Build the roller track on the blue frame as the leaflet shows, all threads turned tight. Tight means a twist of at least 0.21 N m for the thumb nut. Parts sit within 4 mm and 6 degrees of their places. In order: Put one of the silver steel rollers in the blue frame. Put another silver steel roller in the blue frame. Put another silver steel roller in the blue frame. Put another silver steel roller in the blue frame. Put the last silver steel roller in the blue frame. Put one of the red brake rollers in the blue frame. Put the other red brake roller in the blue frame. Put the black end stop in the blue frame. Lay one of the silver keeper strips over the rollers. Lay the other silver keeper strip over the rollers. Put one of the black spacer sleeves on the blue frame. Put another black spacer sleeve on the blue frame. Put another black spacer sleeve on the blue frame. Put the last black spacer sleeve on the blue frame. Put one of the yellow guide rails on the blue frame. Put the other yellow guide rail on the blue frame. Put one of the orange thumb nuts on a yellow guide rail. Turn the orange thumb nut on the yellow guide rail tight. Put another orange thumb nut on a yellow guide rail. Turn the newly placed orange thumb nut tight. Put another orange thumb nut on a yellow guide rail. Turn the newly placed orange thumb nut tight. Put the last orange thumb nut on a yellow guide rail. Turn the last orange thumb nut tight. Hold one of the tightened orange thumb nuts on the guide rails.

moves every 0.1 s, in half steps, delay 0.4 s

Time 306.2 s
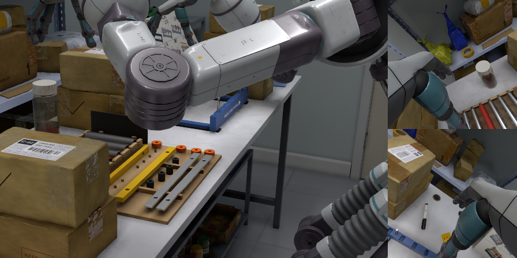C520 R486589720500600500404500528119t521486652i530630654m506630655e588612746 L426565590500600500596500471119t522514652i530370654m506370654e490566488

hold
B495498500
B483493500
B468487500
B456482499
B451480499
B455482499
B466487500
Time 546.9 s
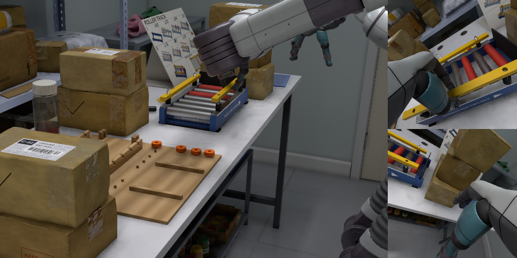C520 R615610756500600500419500559119t521486652i530630654m506630655e725600687 L539623705497600503596504474006t522461653i524425655m509444578e523568589

L500512500
L498514499
L498514499
L500508500
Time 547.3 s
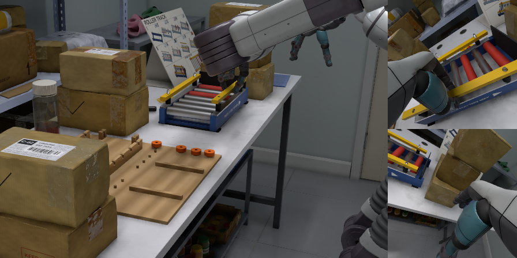C520 R615610756500600500419500559119t521486652i530630654m506630655e725600687 L539625706497600501596504474006t522461653i524425655m509444578e523568590

hold
hold
hold
Lt500496499i501504499
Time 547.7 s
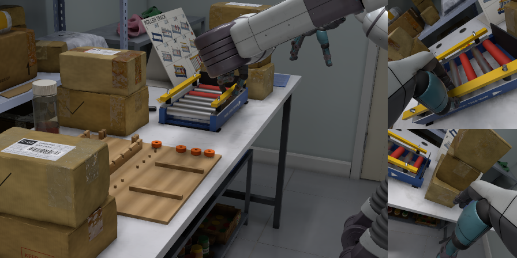C520 R615610756500600500419500559119t521486652i530630654m506630655e725600687 L538628705497600501596504474006t522461653i524425655m509444578e524569589

Lt500501500i500501500
Li500499500
Lt500501500
Lt500501500i500499500
Lt500501500i500499500
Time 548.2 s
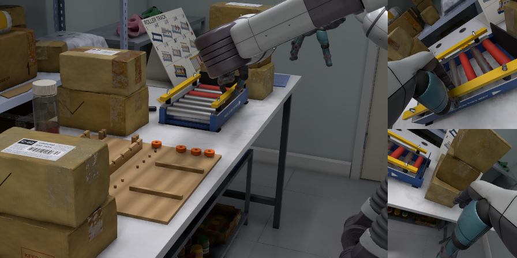C520 R615610756500600500419500559119t521486652i530630654m506630655e725600687 L539628705497600501596504474007t522461653i524425655m509444578e524569589

Lt500504500i499496500
hold
Li499496500m500500502
Lt500501500i500497500m500501509
L500494500m500502509
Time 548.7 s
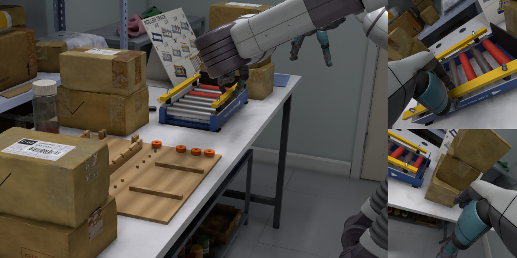C520 R615610756500600500419500559119t521486652i530630654m506630655e725600687 L539628705497600501596504474009t521463653i524423655m509444578e524569589

L500480500i500499500m500501505
L500466500m500500503
L500454500m500500503e489480504
L503452499e488478505
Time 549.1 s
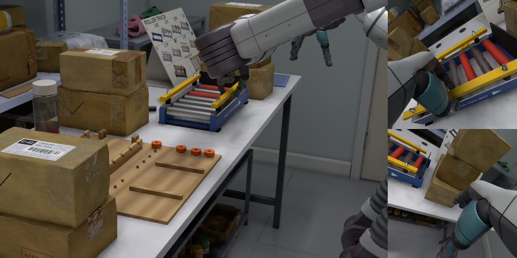C520 R615610756500600500419500559119t521486652i530630654m506630655e725600687 L539628705497600501596504474014t521466653i523418655m509445583e524569589

L503456499m500500503e491480504
L502470501m500500503e494486504
L500486500
Lm499499502
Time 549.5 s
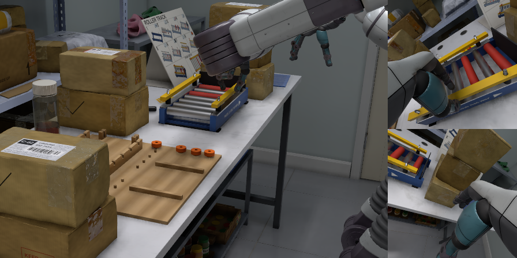C520 R615610756500600500419500559119t521486652i530630654m506630655e725601687 L539621705496600502596504474014t521467653i523418655m509446588e522566590

hold
hold
Lt500501501i500497501m500500502
Lt500511502i500486502m500499514
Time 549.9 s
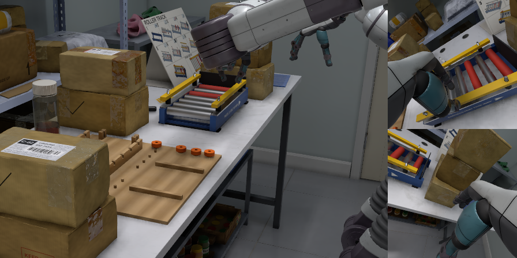C520 R615610756500600500419500559119t521486652i530630654m506630655e725601687 L539616705497600501596504474014t521467653i523418655m509446592e521564590

Lt500527502i502471502m499487538
Lt500538500i506466500m498452556
Lt501536497i509468497m501430546
Lt500524496i508479496m502438523
Li505489497m502468503
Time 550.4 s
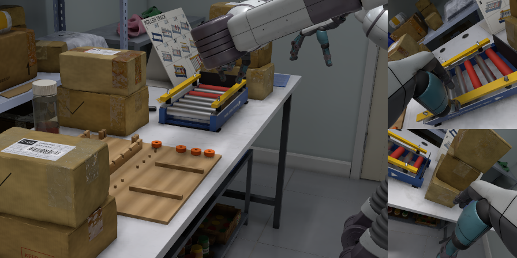C520 R615610756500600500419500559119t521486652i530630654m506630655e725601687 L539616705497600501596504474024t521472654i523409657m508446601e521564590

Lt500504499m501487500
Li501499500
L496498498t500494501i501505501m500504500
L488492485t500490501i500509501m500510500
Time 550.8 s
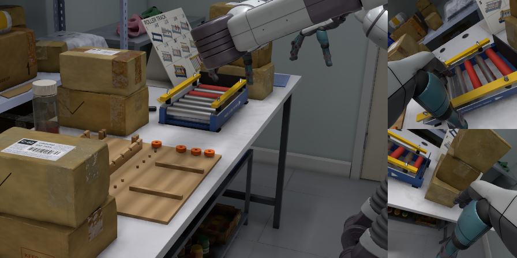C520 R615610756500600500419500559119t521486652i530630654m506630655e725601687 L539616705497600501596504474111t521510653i531374655m508383655e521564590

L475488465t500489501i500511501m500512500
L458492441500502500500t500490500i500510500m500511500e474488433
L445498423501506498500t500490500i500510500m500511500e468486408
L436504414501508498500t500489500i500511500m500511500e468484392
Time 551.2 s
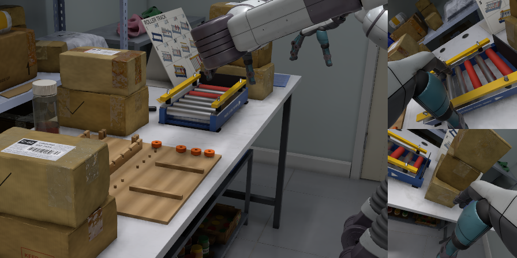C520 R615610756500600500419500559119t521486652i530630654m506630655e725601687 L539615705497600501596504474119t521512652i534371654m509371654e521564590

L435508411499510497500t500489500i500511500m500511500e475484386
L435508411498510499500t500488500i500511500m500511500e480480384
L435508411498512499500t500489500i500511500m500511500e486476383
L436510409499514497500t500490500i500511500m500511500e488476382
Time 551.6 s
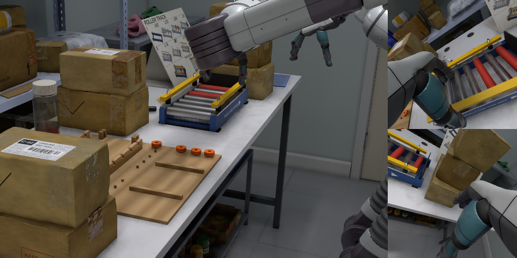C520 R615610756500600500419500559119t521486652i530630654m506630655e725601687 L530614692497600502596504471089t522497653i533387655m509388654e515561572

L435508411499514497500t500491500i500511500m500511500e494474383
L435508411501514498500t500491500i500511500m500511500e501472384
L433508410500514500500t500491500i500505500m500505500e508470387
L436510409498514499500t500492500i500505500m500505500e513470390
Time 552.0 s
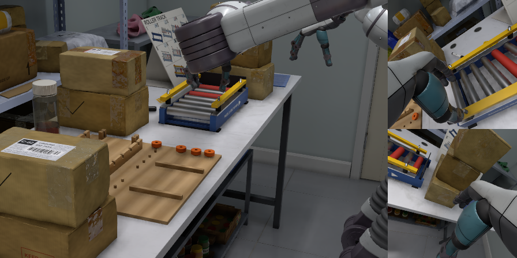C520 R615610756500600500419500559119t521486652i530630654m506630655e725600687 L518616677497600501594503465065t522485653i533399655m509400654e512558554

L435508411499514497500t500499500m500502500e517468396
L435508411501512498500i500502500m500501500e519466400
L436510409501512498500t500499500i500501500m500501500
L435512411500512500500t500497500i500502500
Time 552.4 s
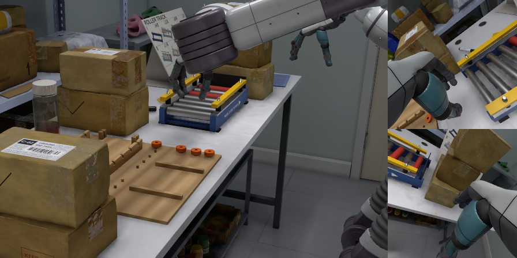C520 R615610756500600500419500559119t521486652i530630654m506630655e725601687 L503618656498600501589502454041t521473653i533412655m509413654e512551525

L438522415498512499500t500493499i500503499m500503499e527476424
L447546428498510499500t500498500i500501500m501500500e524490445
L458562445501508498500i500499500m500499500e521504463
L477568466e515520483
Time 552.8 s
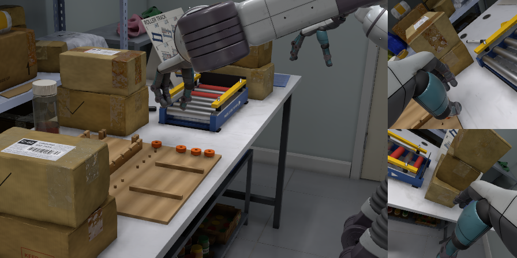C520 R615611756500600500419500559119t521486652i530630654m506630655e725601687 L492620640499600501585501447038t521472653i533414655m509414654e516546510

L488554485t500501500e509520496
L497532496
hold
hold
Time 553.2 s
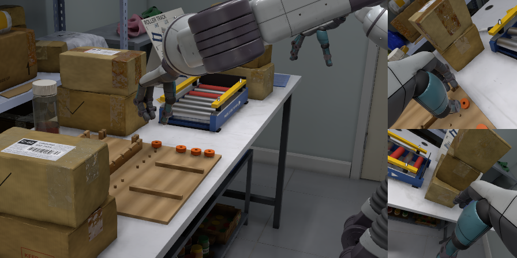C520 R615610756500600500419500559119t521486652i530630654m506630655e725601687 L480630624500600500580500440033t521469653i533415655m509415654e521545497

hold
hold
L508518506
L513534513
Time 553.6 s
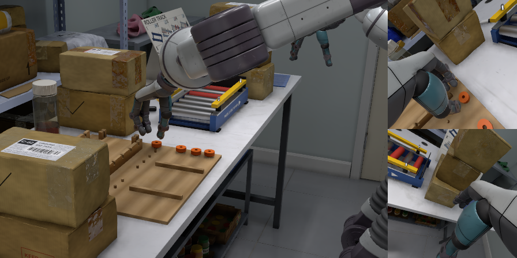C520 R615610756500600500419500559119t521486652i530630654m506630655e725601687 L479635623500600500580500440034t521469653i533415655m509414654e522547498

L514540512
L506530505499500502500
L502524501
L500522500
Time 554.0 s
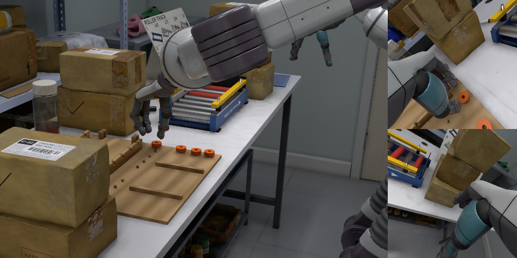C520 R615610756500600500419500559119t521486652i530630654m506630655e725601687 L479636624500600501580500440035t521469653i533415655m509414654e522547498

L500514500
hold
hold
Lt500499500i500502500m500501500
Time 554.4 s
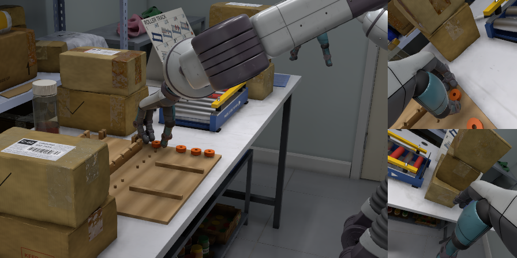C520 R615610756500600500419500559119t521486652i530630654m506630655e725601687 L481643625500600500580500440035t521469653i533415655m509414654e522552500

Lt500495500i500505500m500504500
hold
Li500505500m500504500
Lt500495500i500505500m500504500
L500502500500500500500i500505500m500504500
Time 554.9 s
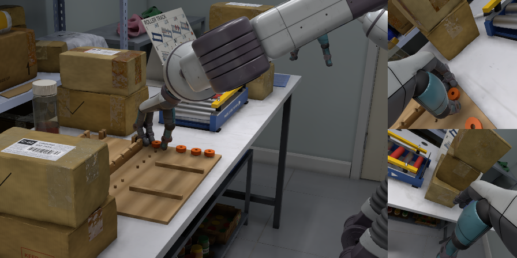C520 R615610756500600500419500559119t521486652i530630654m506630655e725601687 L481644625500600500580500440034t521469653i533415655m509415654e522553501

Lt501500500i500501500m500504500
Lm500504501
Lm500504500
Lt500499500i500501500m501500500
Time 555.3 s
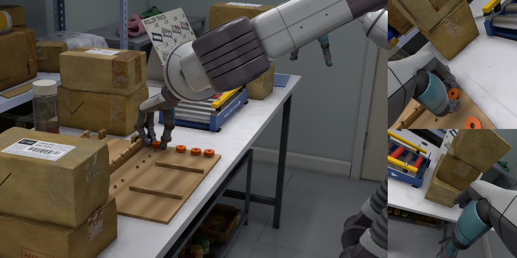C520 R615610756500600500419500559119t521486652i530630654m506630655e725601687 L482644625500600500580500440025t521466653i534421655m509420654e522553501

L500502500t500495499i500503499m500500499
Lt501491498i500505498m500502498
L500500500t501490498i499505499
L498490499m500503499
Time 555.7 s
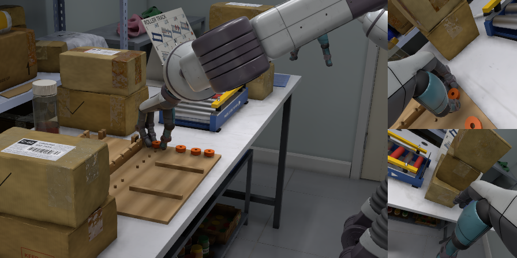C520 R615610756500600500419500559119t521486652i530630654m506630655e725601687 L481644625500600500580500440023t521466653i534421655m509424655e522553501

L497476501e495482497
L499462502t500494499
L502454501t500495499i500504499m500502499
L500438500500502500500
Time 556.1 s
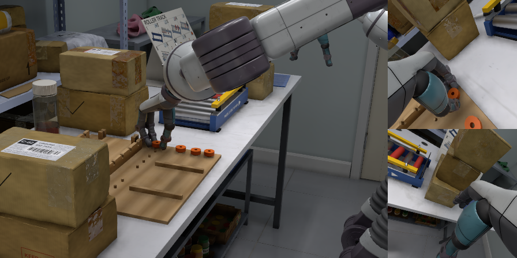C520 R615610756500600500419500559119t521486652i530630654m506630655e725601687 L482644625500600500580500440021t521464653i534422655m509424654e522553500

L500416504500506500500e490454488
L503404520500508500500e481448502
L510406543499512497500e474454520
L516432575499514497500e467474551
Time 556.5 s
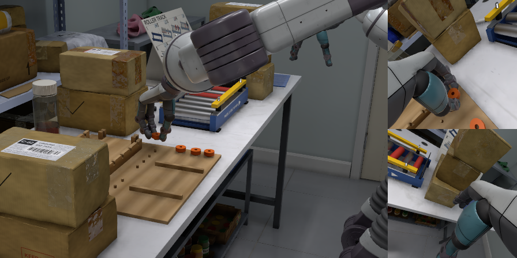C520 R615610756500600500419500559119t521486652i530630654m506630655e725601687 L482635626499600500580500440022t521465653i534422655m509423654e521548499

L517456598500514500500e462488575
L523482610500516500500e463500591
L524492611500516500500e465506595
L522488612500516500500e471504597
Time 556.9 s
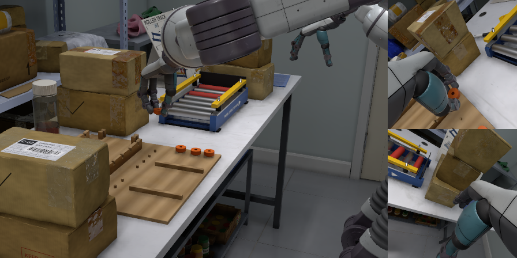C520 R615610756500600500419500559119t521486652i530630654m506630655e725601687 L483618631500600500576500435022t521465653i534422655m509423654e519540499

L522492612500516500500e474504599
L515490613502516501500e478502601
L504494612502514501500e482502601
L481496607500512500500t501494498e488500599
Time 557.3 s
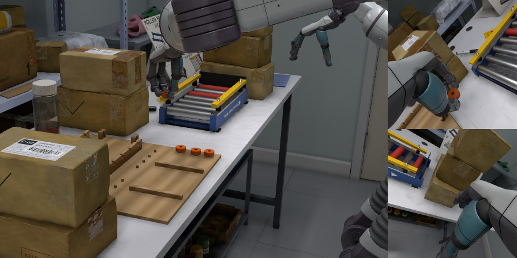C520 R615610756500600500419500559119t521486652i530630654m506630655e725601687 L488614656500600499567500426022t521464653i534422655m509423654e510539521

L465500596502510501500t501493498i499505498m500503499e491498592
L465516570t501492498
L475528541502502501500
L486520518
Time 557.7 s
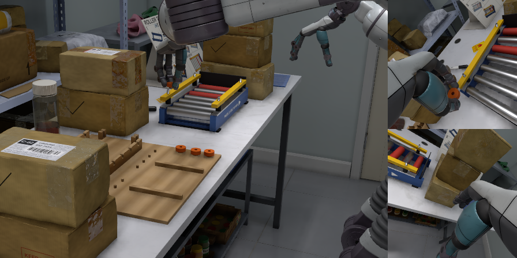C520 R615610756500600500419500559119t521486652i530630654m506630655e725601687 L490612676500600499560500420022t521464653i534422655m509423654e507539537

hold
Lt501495499i499504499m500502499
hold
L502502501
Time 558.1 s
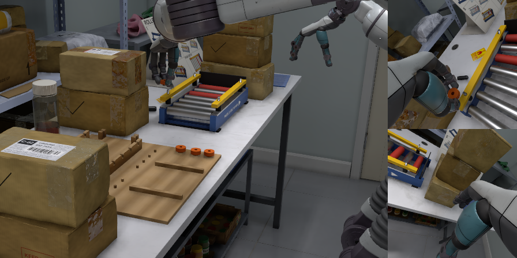C520 R615611757500600500419500559119t521486652i530630654m506630655e725601687 L483616689500600499557499418021t521464653i534422654m509424654e506541553

L508508506m500501500
L514512512
L515514514
L512512513
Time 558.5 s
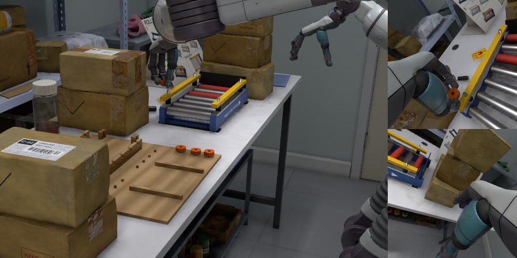C520 R615610756500600500419500559119t521486652i530630654m506630655e725601687 L483616689500600500557500418022t521465653i534422655m509424654e506541553

L509512509
L505512503
L502512501
L500512500
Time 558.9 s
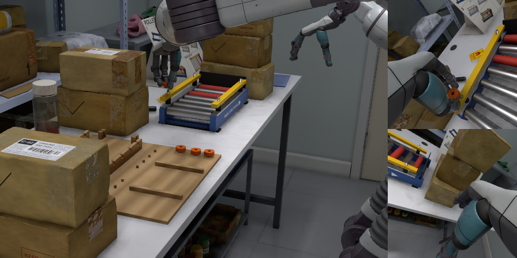C520 R615610756500600500419500559119t521486652i530630654m506630655e725601687 L486618692500600500557500418022t521465653i534422655m509423654e506543555

L500512500
L500512500t501494499m499502499
hold
Lt501493499m500503499
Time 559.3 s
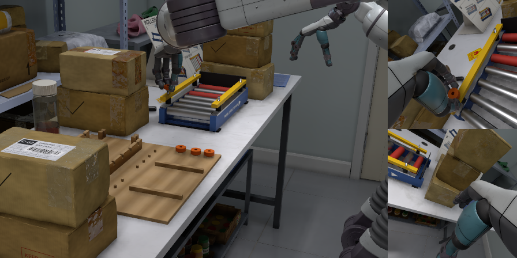C520 R615610756500600500419500559119t521486652i530630654m506630655e725601687 L487620692500600500557500418022t521465653i534422655m509423654e507544556

hold
Lt501492498i499505499m500503499
Lt501494499i500504499m500502499
Lt500498500i500501500m500501500
Lt500501500i500499500m500499500
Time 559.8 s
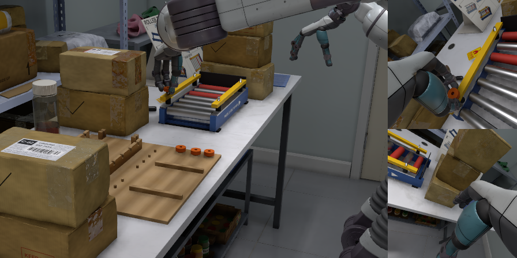C520 R615610756500600500419500559119t521486652i530630654m506630655e725601687 L487622692500600500557500418021t521464653i534422655m509424654e507546556

hold
Lt500501500i500499500m500499500
L500502500t500501500i500499500m500499500
Lt500503500i500497500m500496500
Lt500505500i500496500m500495500
Lt500503500i500496500m500495500
Lm500496500
Lt501499500
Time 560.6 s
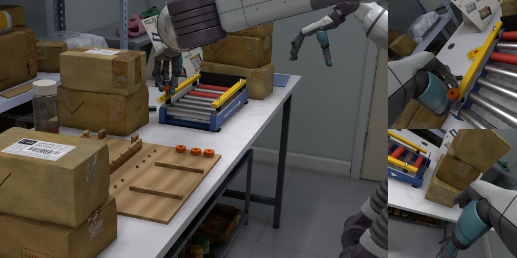C520 R615610756500600500419500559119t521486652i530630654m506630655e725601687 L487622692500600500557500418025t521466653i534420655m509422654e507546556

hold
L504500500
L527504500e501500498
L545506505e502504501
L522504527e503504526
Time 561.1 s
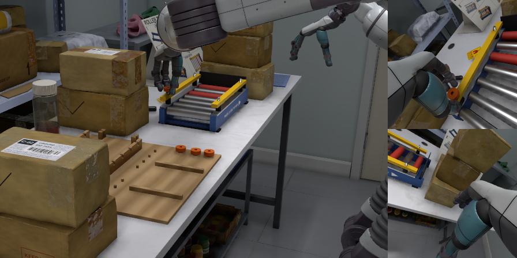C520 R615610756500600500419500559119t521486652i530630654m506630655e725601687 L487622692500600500557500418034t521469653i534416655m509415654e507546556

L485504544e502502546
L445502519m500504500e499492524
L434502475501500498500i500499500m500501500e497488480
L464500439
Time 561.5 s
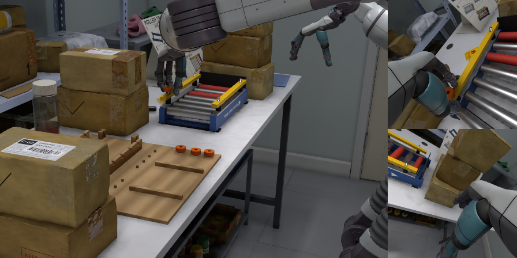C520 R615610756500600500419500559119t521486652i530630654m506630655e725600687 L491623693499600500558501418035t522469653i534416655m509411655e507546556

L505500433t491492499
L550502476t494493499
L565500526t498498500
L539504560t500500499i499509499e501504555
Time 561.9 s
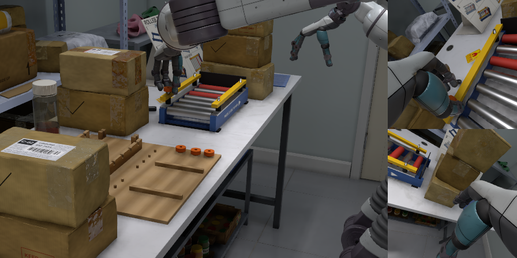C520 R615611757500600500419500559119t521486652i530630654m506630655e725600687 L484623695501600500557500418041t529477654i534415655m509416655e507545557

L495502563t501501500i499508498
L449500521i500502500m500504499
L435500474i500499500m500501500
L465500437
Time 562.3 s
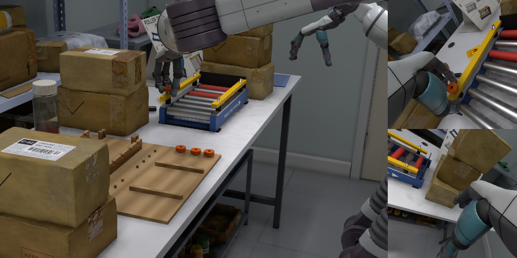C520 R614610756500600500419500559119t521486652i530630654m506630655e724600687 L490623692500600501558501419037t520468653i534413655m508410656e508547557

L505502433t491493499e497496436
L549502478t495494499
L564500528t499498500
L539502560i500509499
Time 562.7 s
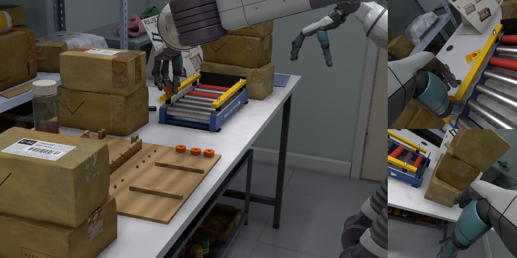C520 R615611757500600500419500559119t521486652i530630654m506630655e725601687 L485623696501600500557500418039t530475654i534417654m509415654e507546560

L495502563t501501500i500508499
L449500521i500502500e497486528
L435500474i500499500
L465500437
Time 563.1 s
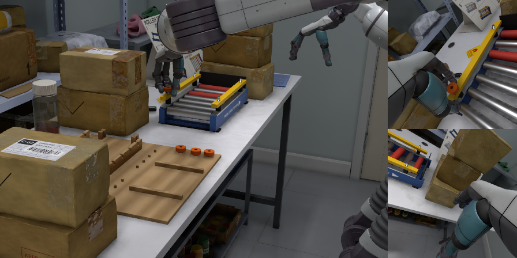C520 R614610756500600500419500559119t521486652i530630654m506630655e724601687 L489623690500600501558501419037t520468653i534410655m508412655e507546554

L505502433t491493499
L550500476t494493499
L565500526t499498500e503508520
L539504560i499509499e502502557
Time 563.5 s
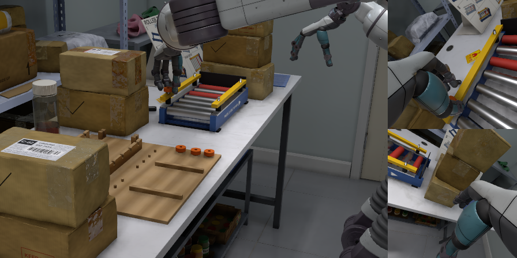C520 R615611757500600500419500559119t521486652i530630654m506630655e725601687 L485623696501600500557500418039t531475654i534417655m509415655e507545560

L495502563i499508499
L451502522i500502500
L435500474i500499500
L465500437
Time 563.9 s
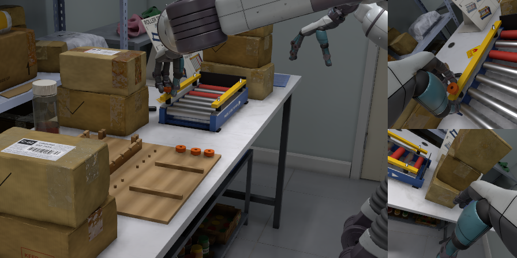C520 R614610756500600500419500559119t521486652i530630654m506630655e724600687 L490623692500600501558501419037t520468653i534413655m508410656e508546557

L505502433e497496436
L549502478t494494498i500499500e500502473
L564502528t499498500e503508521
L539504560i500509499
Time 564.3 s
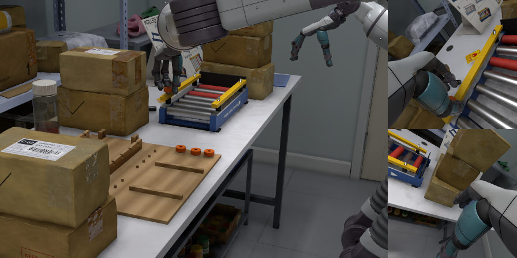C520 R616611757500600500420500559119t521486652i530630654m506630655e725600687 L484623695501600500557500418040t529476655i533416654m509415655e507546557

L496502561t501501500i500507499
L450500519i500502500
L433500473i500499500
L464500439e493488447
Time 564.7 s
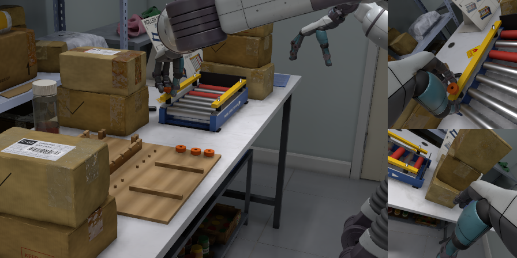C520 R615610756500600500419500559119t521486652i530630654m506630655e724600687 L490623692500600501558501419036t520468653i533413655m508410656e508547557

L506502436t491493499i500499500
L551502479t495494499
L565502526t499498500
L539502560i500509499
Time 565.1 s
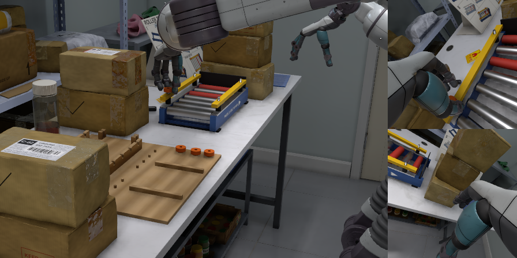C520 R615611757500600500419500559119t521486652i530630654m506630655e725601687 L484623694501600500557500418041t528477654i533416654m509415655e507545557

L495502563498502499500i500507499e501496564
L449500521t501500500i500502500e496486529
L433500473i500499500e496484482
L465500437e497494445
